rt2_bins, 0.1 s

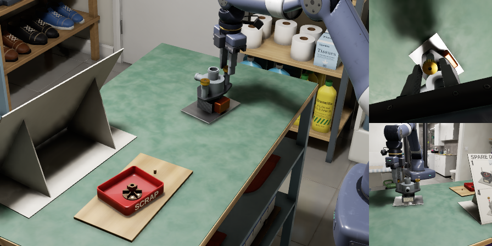R 575 -325 126, 0 0 -100, -75 66 0, 35. Camera 159 1270 969, 27 -80 -54, -94 -34 3

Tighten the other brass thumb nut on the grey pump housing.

0 128 128 128 128 128 173 174
